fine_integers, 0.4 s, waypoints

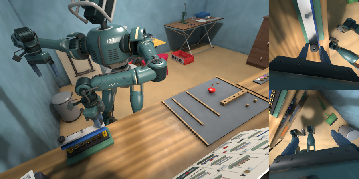R 329 -255 311, 0 0 -100, 0 -100 0, 110. L 486 73 141, 0 0 -100, -97 -23 0, 36. Base. Camera 842 384 623, -76 -24 -60, -20 97 -13
32936,-25474,31054,31413,9,0,11000,48624,7295,14117,24614,-19455,45,3620,0,0,0

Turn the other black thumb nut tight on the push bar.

32944,-25472,31033,31414,7,5,11000,48622,7257,14108,30677,-6609,58,3620,3,-21,0
